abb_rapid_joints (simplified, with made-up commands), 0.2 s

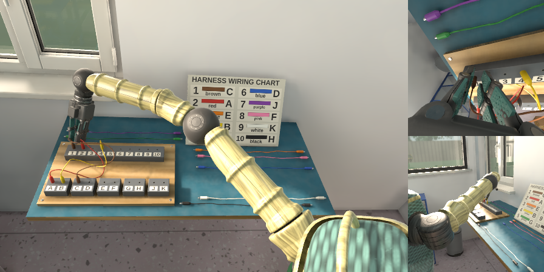R joints 107 16 48 35 -25 -84 -90, 1025 -184 85, -6 42 -91, -99 -14 0, 18. Torso joints 464. Base. Camera 204 245 931, 37 -62 -69, -81 -58 10
MoveAbsJ [107.2,16.1,48.2,34.8,-25.4,-84.2,-90.1], v10, fine, tool0;
g_MoveTo 17.9;
Set_torso [464.3];
Set_base [0.0,0.0,0.0];

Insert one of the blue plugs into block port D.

MoveAbsJ [110.1,16.7,47.1,36.4,-25.3,-85.1,-86.6], v200, fine, tool0;
